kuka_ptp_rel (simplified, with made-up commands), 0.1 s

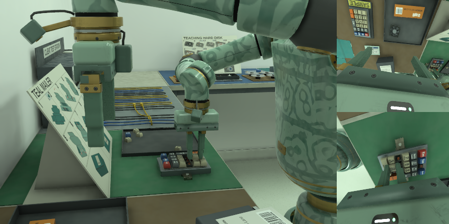R joints 80 14 -87 108 109 -116 34, 394 1 45, 1 1 -100, 99 11 1, 18. L joints 118 49 -97 70 142 -124 65, 575 385 257, 0 0 -100, 0 -100 0, 110. Torso joints 269. Base. Camera 495 866 408, -3 -96 -27, -100 3 0

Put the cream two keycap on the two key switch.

R: PTP_REL {A1 0.05, A2 -0.02, A3 -0.03, A4 0.06, A5 0.06, A6 0.00, A7 0.10}
R: GRIP(27.7)
